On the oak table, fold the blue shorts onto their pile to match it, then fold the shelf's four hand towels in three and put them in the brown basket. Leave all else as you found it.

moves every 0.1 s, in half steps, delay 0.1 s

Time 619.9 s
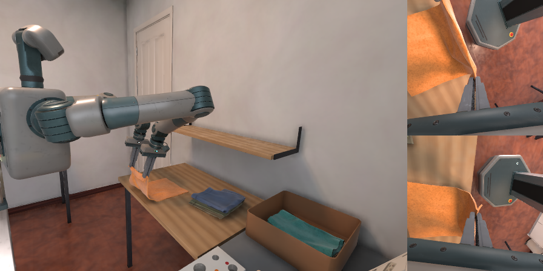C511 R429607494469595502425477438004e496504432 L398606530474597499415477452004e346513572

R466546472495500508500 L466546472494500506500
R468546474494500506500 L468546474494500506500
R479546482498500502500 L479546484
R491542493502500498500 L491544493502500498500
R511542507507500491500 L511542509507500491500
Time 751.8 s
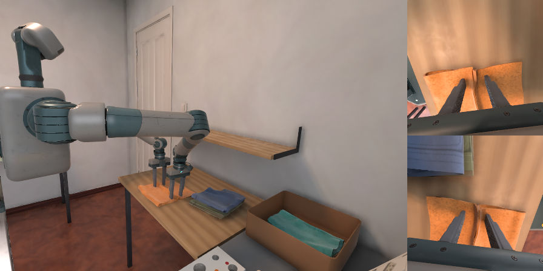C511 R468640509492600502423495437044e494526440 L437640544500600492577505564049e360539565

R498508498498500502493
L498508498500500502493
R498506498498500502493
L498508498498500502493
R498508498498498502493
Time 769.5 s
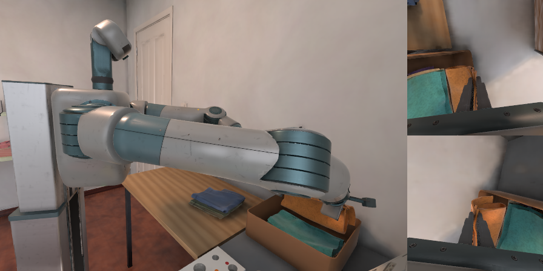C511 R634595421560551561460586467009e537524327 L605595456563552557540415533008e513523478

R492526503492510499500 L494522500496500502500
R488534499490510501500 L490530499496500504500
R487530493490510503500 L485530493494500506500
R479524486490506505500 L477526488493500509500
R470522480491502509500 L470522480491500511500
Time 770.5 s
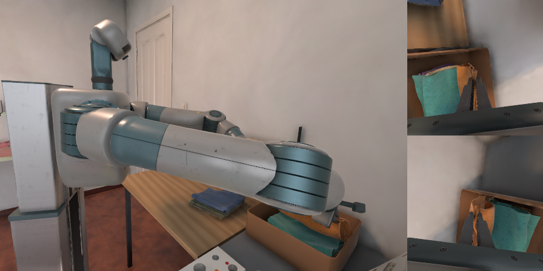C511 R627606415558564550450577459009e535529323 L598606450556565551550424542008e513528479

R470530480485500517500 L472532480487500515500
R470532480485500517500 L470532480485500517500
R470532480485500519500 L470532480485500517500e500514500
R470532480485498519500 L470530480485500517500
R471532482485498519500 L472532480485500517500
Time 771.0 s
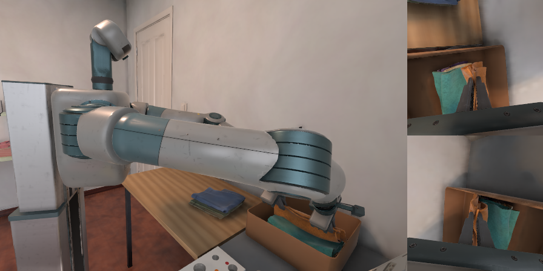C511 R622613411549575544442566452009e536524325 L592613446548576544558434548008e513530480

R473530482485498519500e508496523 L475530482485500519500
R473530482485500519500e510500527 L475530482483500519500
R475526482483500519500e510502529 L475528484483500519500
R475526484483500519500e508508527 L477524486483500519500
R483516489487500513500e508514523 L483516489487500513500
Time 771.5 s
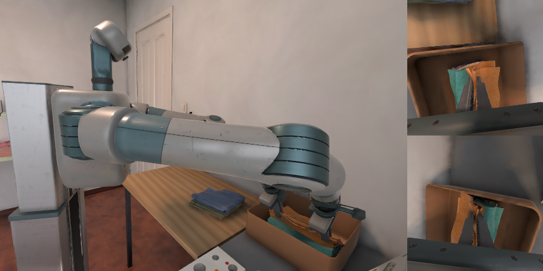C511 R617620407538585536434552446009e537522329 L587620442538586536566448555008e513533482

Re505512516
R494500498496500504500
L496498500498500502500
hold
hold
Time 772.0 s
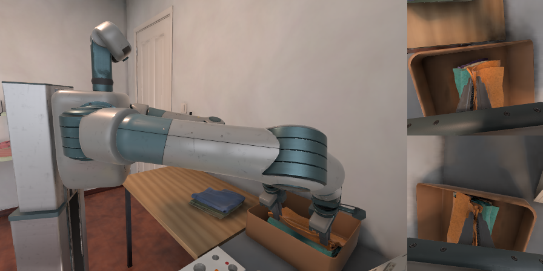C511 R615622406533589532432546444009e538523331 L586622441534589532568454557008e512535483

R496498500498500500500
R494500498 L496498500
R488500495 L494500500
R483500491498500502500 L494500500500500502500
R483498491 L494500500
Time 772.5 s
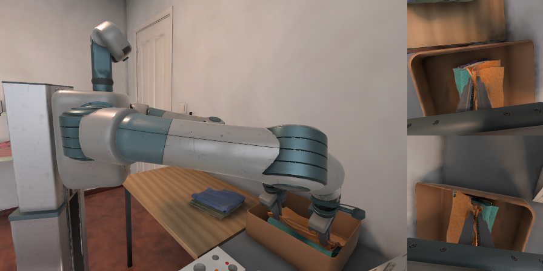C511 R614622405533589532432546443009e538523330 L586622441533589532568454557008e512535483

R487498493498500502510 L494500500500500502510
R492498497
L496496500
R496494500
R496494500500500500510 L498494502500500500511
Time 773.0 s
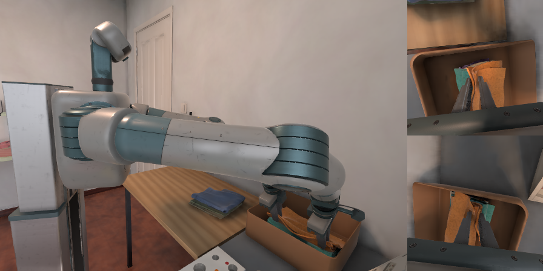C511 R613622404532589531431545443019e537523329 L585622441532589532569455557018e512535482

R496492500 L498494502
R496492502500500498513 L498492502500500500513
R498492502 L496492500
R496492502500500500512 L496492500500500498512
R496490500 L496492500
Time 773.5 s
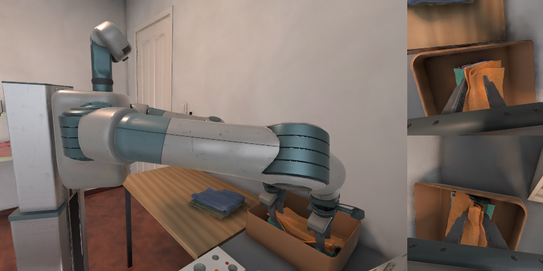C511 R613621404533589531431545443054e537522328 L585621441532589532569455557054e512535482

R496488500500500500510 L496490500500500500510
R496486498 L496488500
R494484498500500498500 L494484498500500500500
R494480498502500498500 L494478498502500498500
R494474498504500496500 L494474498502500496500
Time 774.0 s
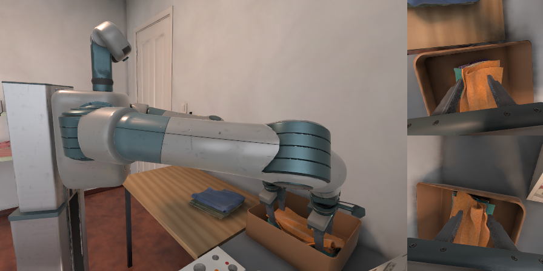C511 R612619404533589532431545443064e537521328 L585619440532589532569455556064e513534483

R494468498e495486488 L494468498504500496500
R494464498504500496500e495482488 L494464498504500494500
R494458500504500494500 L494458496506500494500
R496456500506500494500 L494456498506500494500
R496448502506500494500 L494450498506500494500e502466494
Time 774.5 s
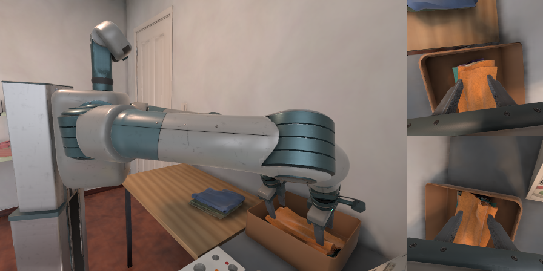C511 R612613403536587534433549444064e536517324 L584613440536587535567450555064e513530483

R498454502506500494500 L496454498e502470494
L496470500
R496486502
hold
hold
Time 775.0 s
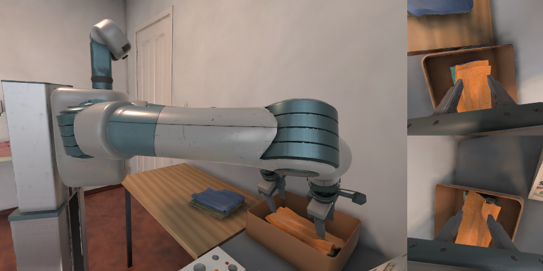C511 R612606403539585536435553446064e534513321 L584606439538585536566448554064e513524483

hold
hold
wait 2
R504500506494500504497 L480476499504500496500
R511500509491500509500 L462454497505498492500
R515502513489500513497 L447436494507498489500
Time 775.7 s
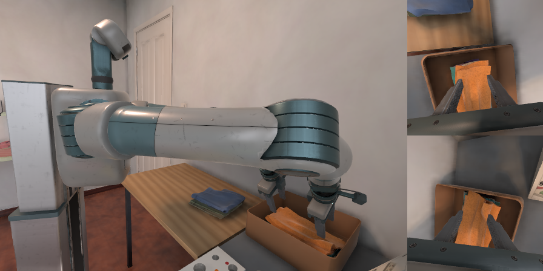C511 R612606403538585536434552446062e534513321 L583606439538585537566447554064e513524483

R513502513489502515497 L441432494507500491504
R511504513491500513497 L439434492502500496500
R511504511491500511497 L437436489496500500506e495454518
R509506509491500509497 L435438487492500505500e494456523
R509506509493500509497 L433438487492502507504
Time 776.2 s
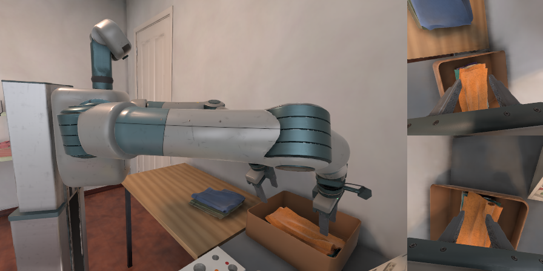C511 R616607406530591530430542442055e538515331 L572592437543582539563442552072e513514488

R509506509493500509497 L433438487492502507500
R507508508493500509497 L435438489492502507503
R507510508493500509497 L439438492493500509500
R504512506492500507497 L442436500493500509504
R504510506492500507497 L442434504493500509500
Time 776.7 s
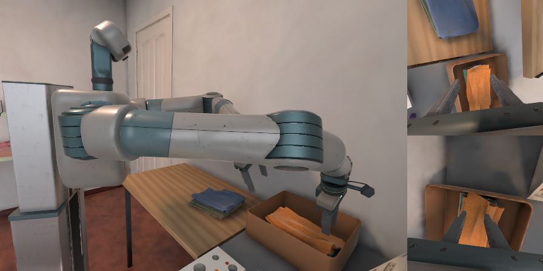C511 R618610407523594524427534440047e540518339 L559580435540585533566448555079e511505493

R502510506494500504497 L444432508493500509503
R502510506494500506497 L445430512493500509500
R502512506494500506497 L445430516495500508504
R502512504494502506497 L447428522495500508500e479448536
R500512504494500504497 L452432524495500508500e470426532
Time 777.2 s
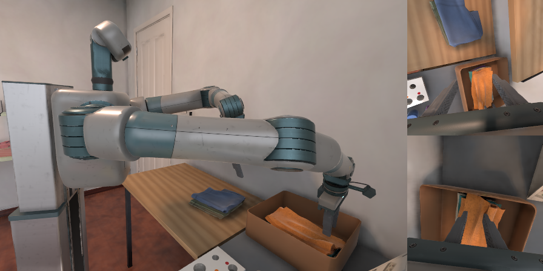C511 R619612408518596520426527439040e541521346 L547566436535589529569455557090e508497500

R498508500496500502497 L465450519e474436526
R496504502498500500497
R498500500500500500497 L490490505
R498498500500500500497
R498498500500500500497
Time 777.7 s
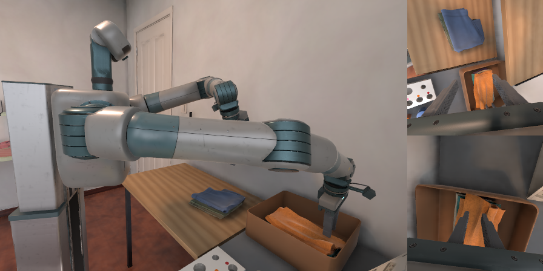C511 R619614409516597518425524438032e542523349 L541557439532591526570458558090e504487504

R496496502500500500497
R496496500500500500497
R496496500500500500497
R498496500500500500497
R498498502500500500497
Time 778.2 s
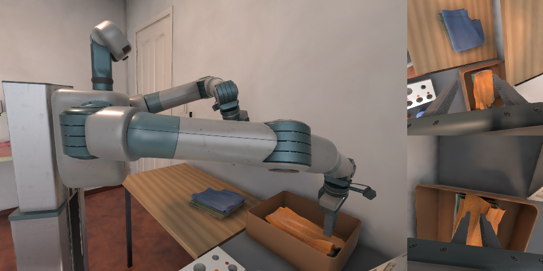C511 R620614408516597518425524438025e542523349 L541557439532591526570459558090e504486504

R498498502500500500497
R496498502500500498497
R496496500500500498497
R496496500500500500497
R498496500500500500497
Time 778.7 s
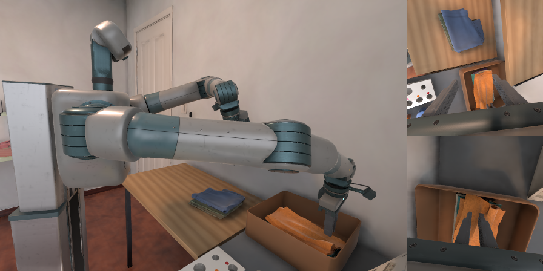C511 R620615409516597518425524438017e542523349 L541557439532591526570459558090e504486504

R496496502500500500497
R496496502498500500497
R496496500498500500497
R498498500500500500497
R498498500
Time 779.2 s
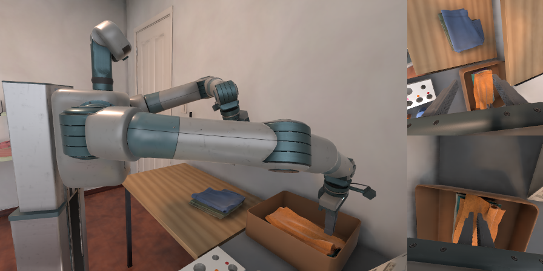C511 R620614409516597518425524438010e542523349 L541557439532591526570459558090e504486504

R496498500500500500497
Re503498510
hold
R498500500
R498506498
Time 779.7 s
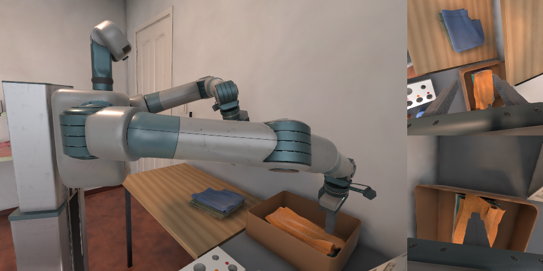C511 R620614408516597518425524438000e542522349 L541557439532591526570459558090e504486504

R498510496500500498500
R496512496
R496512496
R496510496
R496510496
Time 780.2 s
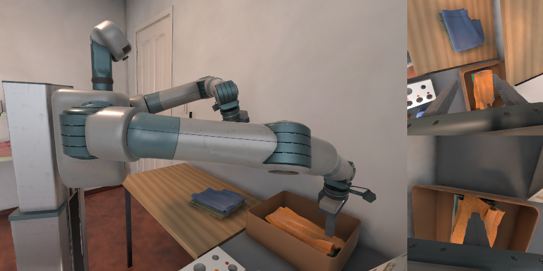C511 R620617408516597518425524438000e542524349 L541557439532591526570459558090e504486504

R496510496
R494510494
R492510495
R489508493
R487504493
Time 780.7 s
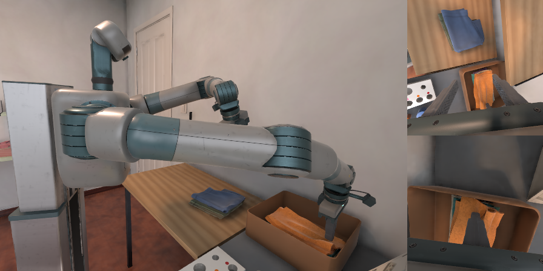C511 R619620407516597518425524438000e542525348 L541557439532591526570459558090e504486504

R487502491e500500496
R487498491e500494496
R487498491
R485498493
R485498493
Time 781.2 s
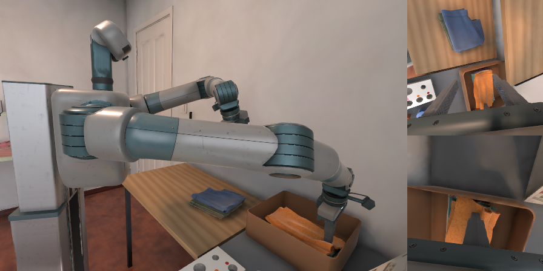C511 R617621405517597518425524438000e541524345 L541557439532591526570459558090e504486504

R485498493
R485498491
R485498491
R485498491
R485498491
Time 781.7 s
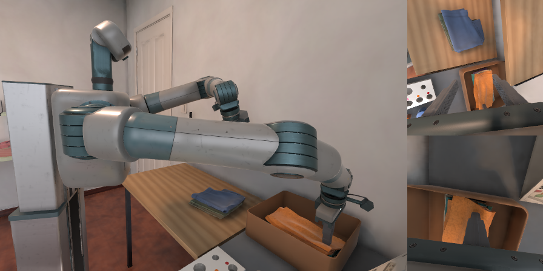C511 R615621403517597518425524438000e541523342 L541557439532591526570459558090e504486504

R485498491
R485500491
R485498491
R487498493
hold
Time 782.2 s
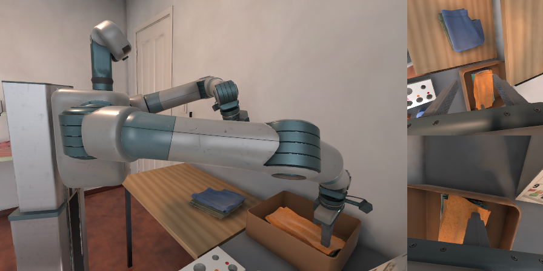C511 R612621401517597518425524438000e540522339 L541557439532591526570459558090e504486504

hold
hold
R496488500
R496476500
R496462500
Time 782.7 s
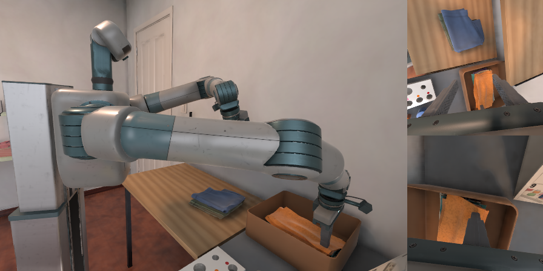C511 R611621400516597518425524438000e540521337 L541557439532591526570459558090e504486504

R496452502500502500521
R492442503502502500500e495470490
R488432503502500498523e495460488
R484418503504500496500e490452477
R478410504504500496522e490450477
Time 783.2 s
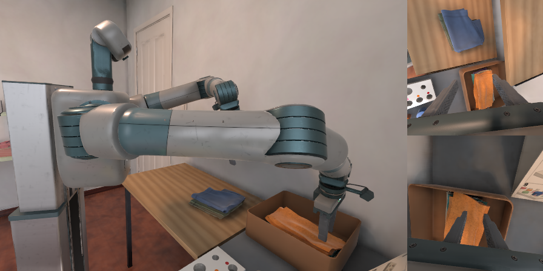C511 R610610400517597519425526439042e539515335 L541557439532591526570459558090e504486504

R472406506504500496500e486448473
R465408509504498498523e484452471
R459408509504498498500e482450471
R453408509504498500519e480450469
R448408508504500500500e478450470
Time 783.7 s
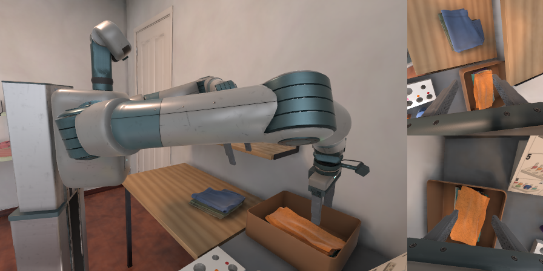C511 R604591402520595522426530439102e535503327 L541557439532591526570459558090e504487504

R444410504506500500511e475454466
R442412500
R442414498506498498511
R439416494
R441424490504498498500
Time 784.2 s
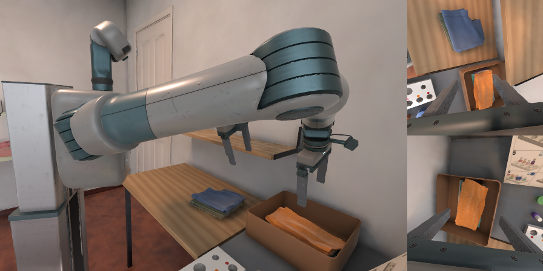C511 R593572402522594526427533440128e529492319 L541557439532591526570459558090e504487504

R455446493
Re489486489
hold
R496496502
hold
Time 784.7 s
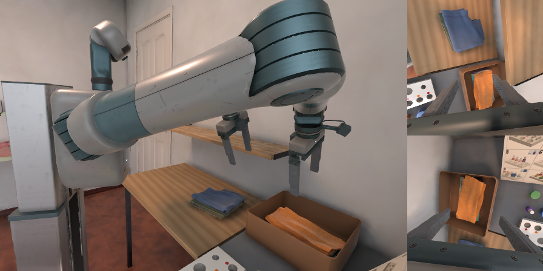C511 R587564401522594527428535440128e524487313 L541557439532591526570459558090e504487505

hold
hold
hold
hold
hold
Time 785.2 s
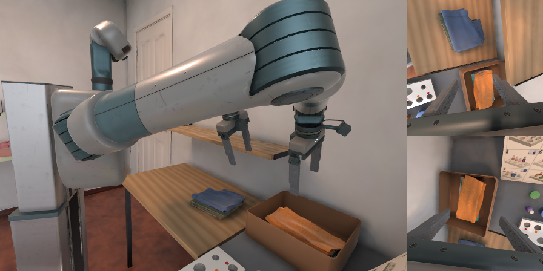C511 R586564401522594527428534440128e524487313 L541557439532591526570459558090e504487505

hold
hold
hold
hold
hold
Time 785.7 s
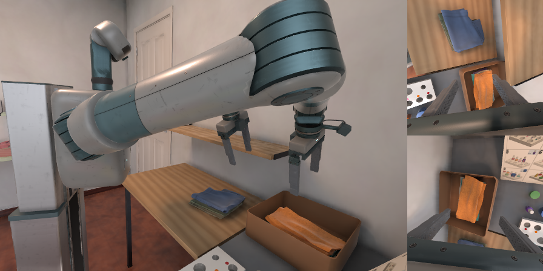C511 R586564401522594527428534440128e524487313 L541557439532591526570459558090e504487505

done
